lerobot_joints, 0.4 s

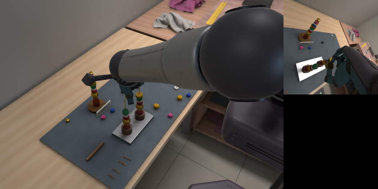R joints -81 66 -61 113 32 31 55, 448 126 953, -10 -10 -99, 70 -71 0, 11, tips 18 28 107, 17 64 109, 6 45 63, -10 43 56, -22 41 51. Torso joints 800. Base. Camera 60 566 1512, 45 -58 -68, -79 -61 -1
{"j1.pos": -81.4, "j2.pos": 65.8, "j3.pos": -61.0, "j4.pos": 112.8, "j5.pos": 31.9, "j6.pos": 30.7, "j7.pos": 55.4, "grip.pos": 12, "thumb_x.pos": 17.5, "thumb_y.pos": 28.3, "thumb_z.pos": 106.7, "index_x.pos": 17.4, "index_y.pos": 64.1, "index_z.pos": 108.7, "middle_x.pos": 6.5, "middle_y.pos": 45.2, "middle_z.pos": 62.7, "ring_x.pos": -9.9, "ring_y.pos": 42.5, "ring_z.pos": 56.0, "little_x.pos": -21.7, "little_y.pos": 41.1, "little_z.pos": 50.9, "t1.pos": 800.1, "forward.pos": 0.0, "left.pos": 0.0, "turn_left.pos": 0.0}

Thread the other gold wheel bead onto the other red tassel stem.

{"j1.pos": -81.6, "j2.pos": 66.6, "j3.pos": -61.1, "j4.pos": 112.5, "j5.pos": 32.1, "j6.pos": 31.8, "j7.pos": 56.4, "grip.pos": 0, "thumb_x.pos": 18.2, "thumb_y.pos": 33.9, "thumb_z.pos": 104.1, "index_x.pos": 18.7, "index_y.pos": 56.2, "index_z.pos": 105.2, "middle_x.pos": 6.5, "middle_y.pos": 44.4, "middle_z.pos": 63.2, "ring_x.pos": -10.4, "ring_y.pos": 42.1, "ring_z.pos": 56.5, "little_x.pos": -21.3, "little_y.pos": 41.1, "little_z.pos": 50.8, "t1.pos": 800.1, "forward.pos": 0.0, "left.pos": 0.2, "turn_left.pos": 0.0}
